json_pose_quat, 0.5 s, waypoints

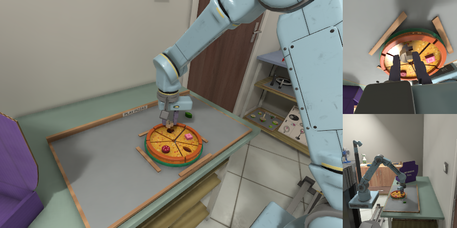R 543 -3 870, 0 0 -100, -53 -85 0, 25. Base. Camera 160 342 1240, 60 -58 -55, -65 -75 8
{"arm": {"position": [0.543, -0.003, 0.870], "rotation": [0.001, 0.961, -0.277, 0.000], "gripper": 0.025}, "base": [0.000, 0.000, 0.000]}

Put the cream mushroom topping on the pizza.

{"arm": {"position": [0.537, -0.007, 0.855], "rotation": [0.001, 0.969, -0.245, 0.000], "gripper": 0.020}}
